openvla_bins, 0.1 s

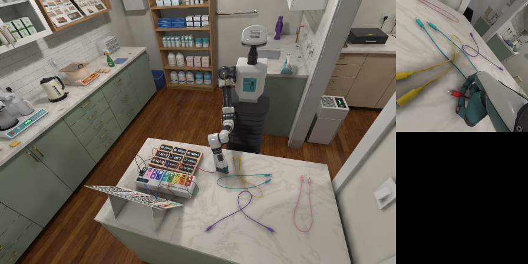R 164 250 1218, 10 73 68, 30 63 -72, 0, tips 18 36 105, 20 55 107, 6 44 63, -10 41 57, -22 41 52. Base. Camera 1898, -9 -73 -68

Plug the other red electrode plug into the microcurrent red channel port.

128 128 128 128 128 128 0 128 128 128 128 128 128 128 128 128 128 128 128 128 128 128 128 128 128
